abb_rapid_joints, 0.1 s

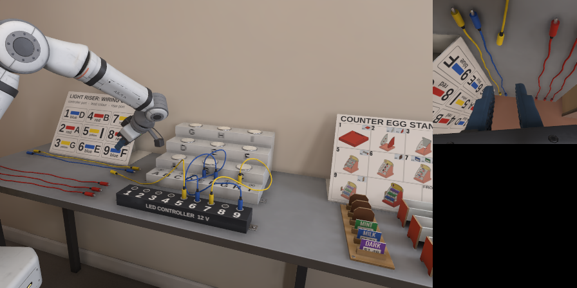R joints -49 28 92 50 75 47, 289 514 138, -62 41 -67, -38 -90 -20, 25. Torso joints 314. Base. Camera 584 -418 427, 4 96 -29, 100 -3 3
MoveAbsJ [-49.0,27.8,92.3,49.8,75.4,46.6], vmax, fine, tool0;
g_MoveTo 24.7;
Set_torso [313.7];
Set_base [0.0,0.0,0.0];

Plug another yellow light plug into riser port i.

MoveAbsJ [-50.9,31.4,95.2,58.5,72.3,50.6], vmax, fine, tool0;
